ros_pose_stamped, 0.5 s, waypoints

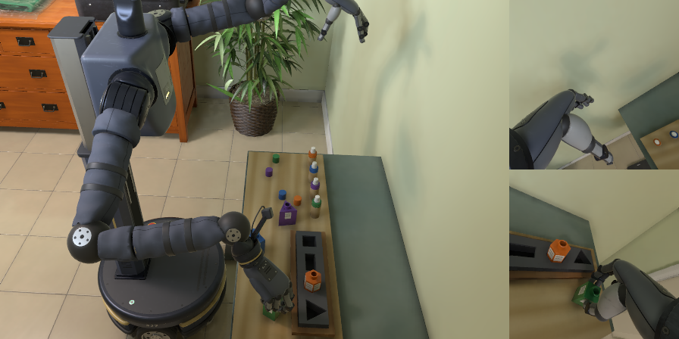R 443 -546 81, 0 0 -100, 82 -57 0, 32, tips 15 22 124, 24 69 126, 6 70 125, -10 40 66, -22 40 60. L 625 76 450, 0 0 -100, -100 0 0, 96, tips 15 12 123, 21 -106 124, 4 -106 125, -13 -107 122, -28 -104 102. Base. Camera 399 -1105 985, -1 75 -66, 100 3 2
right_pose: {position: {x: 0.4434, y: -0.5455, z: 0.0805}, orientation: {x: -0.887, y: -0.461, z: 0.000, w: 0.002}}
right_gripper: {position: 0.0324}
right_thumb: {thumb_x: 0.0151, thumb_y: 0.0222, thumb_z: 0.1242}
right_index: {index_x: 0.0240, index_y: 0.0691, index_z: 0.1257}
right_middle: {middle_x: 0.0063, middle_y: 0.0701, middle_z: 0.1254}
right_ring: {ring_x: -0.0097, ring_y: 0.0405, ring_z: 0.0660}
right_little: {little_x: -0.0217, little_y: 0.0395, little_z: 0.0596}
left_pose: {position: {x: 0.6250, y: 0.0761, z: 0.4504}, orientation: {x: 0.707, y: -0.707, z: 0.000, w: 0.000}}
left_gripper: {position: 0.0960}
left_thumb: {thumb_x: 0.0151, thumb_y: 0.0120, thumb_z: 0.1231}
left_index: {index_x: 0.0211, index_y: -0.1057, index_z: 0.1242}
left_middle: {middle_x: 0.0040, middle_y: -0.1062, middle_z: 0.1253}
left_ring: {ring_x: -0.0125, ring_y: -0.1069, ring_z: 0.1215}
left_little: {little_x: -0.0281, little_y: -0.1044, little_z: 0.1022}
base: {forward: 0.0000, left: 0.0000, turn_left: 0.000}

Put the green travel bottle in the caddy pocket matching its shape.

right_pose: {position: {x: 0.4445, y: -0.5436, z: 0.0920}, orientation: {x: -0.886, y: -0.463, z: 0.001, w: 0.000}}
right_gripper: {position: 0.0132}
right_thumb: {thumb_x: 0.0171, thumb_y: 0.0481, thumb_z: 0.1172}
right_index: {index_x: 0.0218, index_y: 0.0557, index_z: 0.1213}
right_middle: {middle_x: 0.0058, middle_y: 0.0584, middle_z: 0.1208}
right_ring: {ring_x: -0.0097, ring_y: 0.0405, ring_z: 0.0613}
right_little: {little_x: -0.0205, little_y: 0.0396, little_z: 0.0550}
left_pose: {position: {x: 0.6251, y: 0.0760, z: 0.4504}, orientation: {x: 0.707, y: -0.707, z: 0.000, w: 0.000}}
base: {forward: 0.0001, left: 0.0000, turn_left: 0.000}
